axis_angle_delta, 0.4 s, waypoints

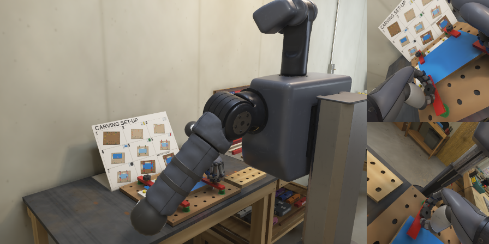R 413 -28 53, 1 1 -100, -97 -25 -1, 27, tips 15 23 124, 24 64 125, 6 65 125, -10 40 65, -21 39 59. L 389 171 53, 0 0 -100, -99 -13 0, 24, tips 15 -28 124, 24 -67 125, 6 -68 125, -10 -40 60, -21 -40 55. Base. Camera -507 762 628, 79 -55 -26, -57 -82 0

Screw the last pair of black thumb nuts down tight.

right position: 0.1 0.1 0.0; rotation: -0.05 0.03 -1.00 7.6; gripper: 1.0; thumb: 0.2 2.1 -0.5; index: -0.2 -1.0 -0.3; middle: -0.1 -0.9 -0.3; ring: 0.0 0.0 -0.4; little: 0.1 0.0 -0.4
left position: 0.0 0.1 0.0; rotation: -0.01 0.00 -1.00 9.8; gripper: 1.0; thumb: 0.2 -2.1 -0.7; index: -0.2 1.1 -0.3; middle: 0.0 1.1 -0.4; ring: 0.0 -0.1 -0.4; little: 0.0 -0.1 -0.3
base: 0.0 0.0 0.0
